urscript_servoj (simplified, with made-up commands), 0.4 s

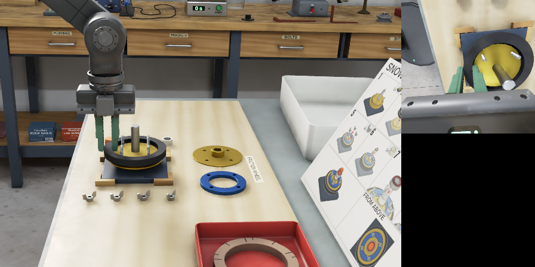R joints -9 29 101 0 49 -83, 475 -2 69, 0 0 -100, 100 2 0, 16. Torso joints 436. Base. Camera 581 -1016 500, 7 93 -37, 100 -7 4
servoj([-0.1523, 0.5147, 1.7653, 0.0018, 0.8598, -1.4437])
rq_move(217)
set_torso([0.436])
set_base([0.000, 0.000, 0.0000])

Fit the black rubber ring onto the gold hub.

servoj([-0.1523, 0.5178, 1.7625, 0.0018, 0.8605, -1.4437])
rq_move(183)
set_base([0.000, 0.000, -0.0002])
